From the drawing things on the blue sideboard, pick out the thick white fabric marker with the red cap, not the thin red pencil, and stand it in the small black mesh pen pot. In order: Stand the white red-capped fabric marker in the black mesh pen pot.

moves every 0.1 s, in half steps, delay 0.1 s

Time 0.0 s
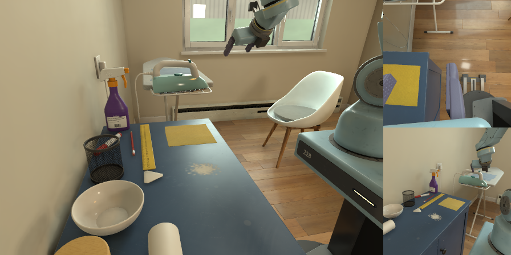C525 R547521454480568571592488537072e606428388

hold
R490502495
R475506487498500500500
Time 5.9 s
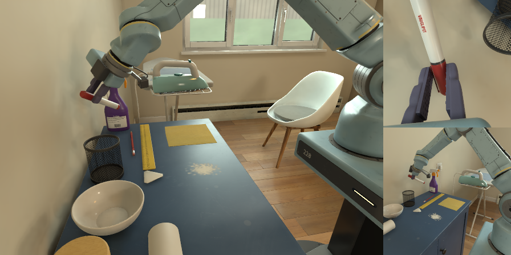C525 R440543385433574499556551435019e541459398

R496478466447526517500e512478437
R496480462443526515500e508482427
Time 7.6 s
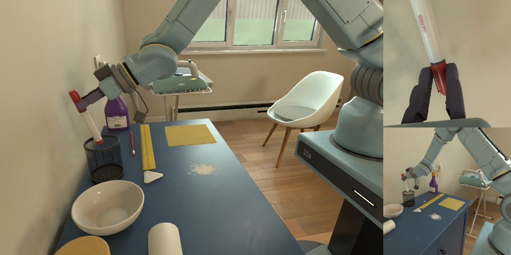C525 R441546369416547472531500405019e537463382

R512584503
R510566503
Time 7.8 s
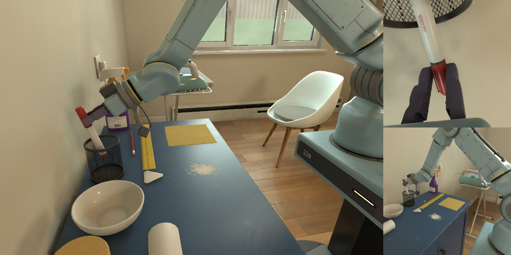C525 R442556370416547472531500405019e533467382

R506544504
R502520502
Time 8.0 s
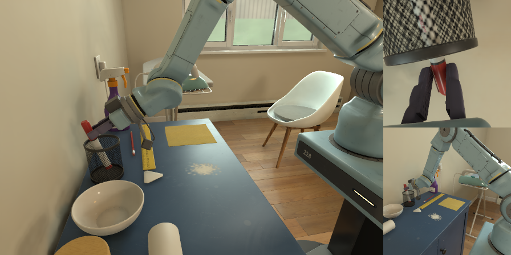C525 R443562370416547472531500405019e531471382

hold
hold
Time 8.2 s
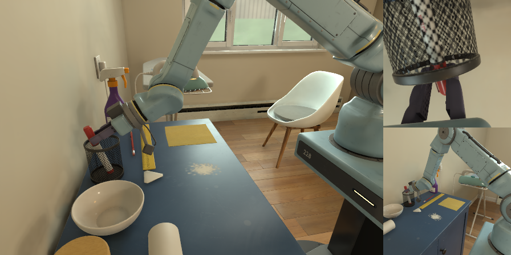C525 R443564370416547472531500405019e530471382

hold
hold
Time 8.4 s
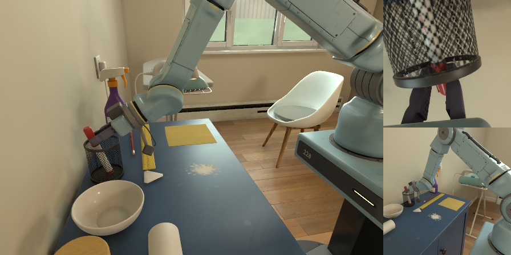C525 R443564370416547472531500405019e530471382

hold
R500500500500500500510
hold
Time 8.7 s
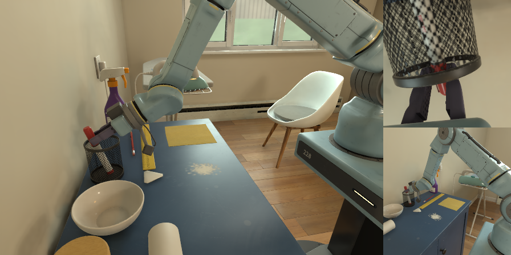C525 R443564370416547472531500405020e530471382

hold
hold
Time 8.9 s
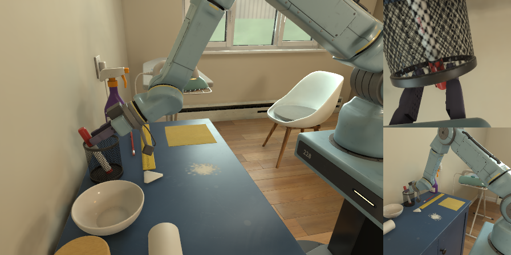C525 R443564370416547472531500405029e530471382

R508494500500500500526
R522486499
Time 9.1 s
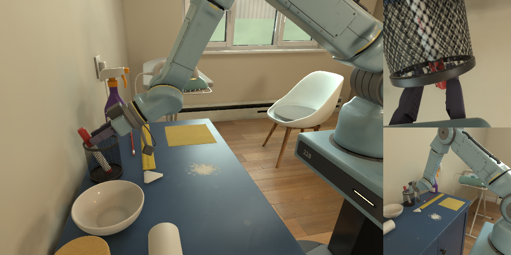C525 R444563370416547472531500405035e531471382

R538466502500500500537
R555442509
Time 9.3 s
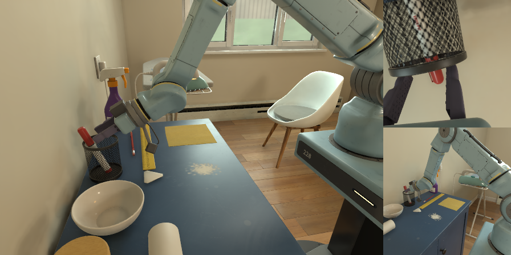C525 R447560370416547473531500405062e534467382

R555424511
R541420510
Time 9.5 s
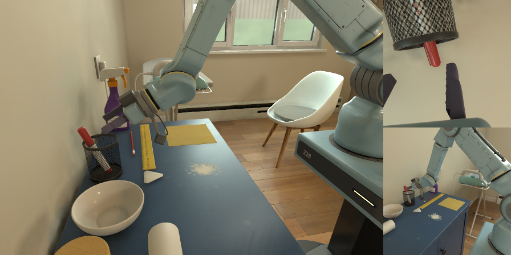C525 R454552371416547473531500405072e540459383

R522442507
R510474505
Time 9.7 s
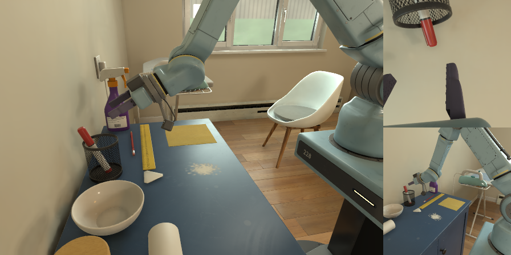C525 R456545372416547473531500405072e546454384

hold
R498502500
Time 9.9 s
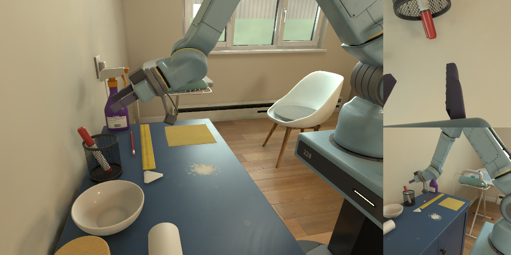C525 R457544372416547473531500405072e546453384

hold
hold
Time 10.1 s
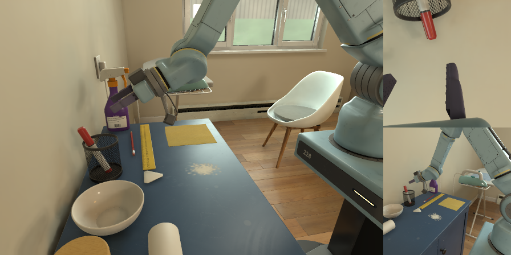C525 R457544372416547473531500405072e546453384

hold
hold
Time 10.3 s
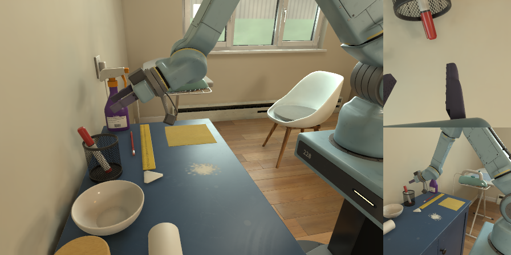C525 R457544372416547473531500405072e546453384

hold
hold
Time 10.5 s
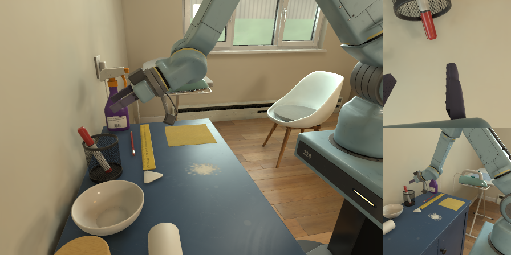C525 R457544372416547473531500405072e546453384

hold
hold
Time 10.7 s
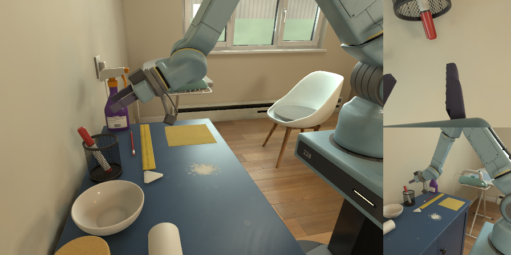C525 R457544372416547473531500405072e546453384

done
